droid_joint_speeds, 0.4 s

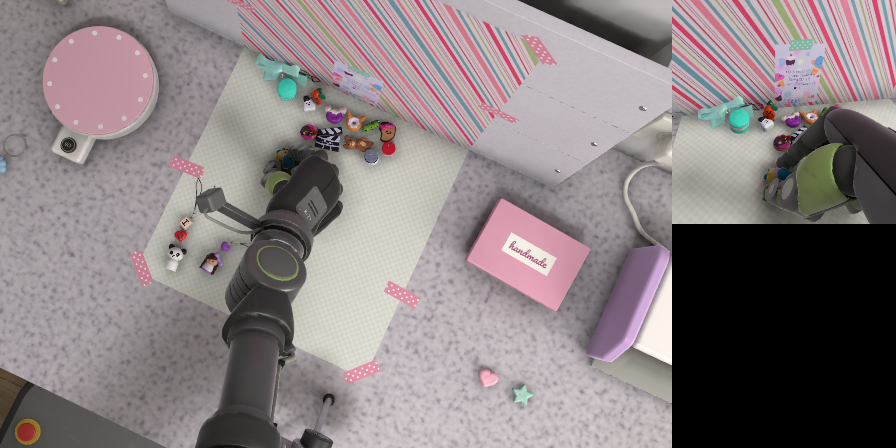R joints 105 27 28 73 61 8 -48, 658 -143 776, 21 54 -81, 85 -52 -12, 7, tips 16 36 113, 19 67 113, 6 50 67, -12 47 60, -26 44 55. Torso joints 722. Camera 543 -262 1673, 8 4 -100, 42 -91 0

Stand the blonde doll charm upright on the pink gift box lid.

[0.09, -0.31, -0.73, -0.20, 0.14, -0.97, -0.04, 1.00, 0.000, 0.000, 0.000, 0.000, 0.000, 0.000, 0.000, 0.000, 0.000, 0.000, 0.000, 0.000, 0.000, 0.000, 0.000, -0.001]
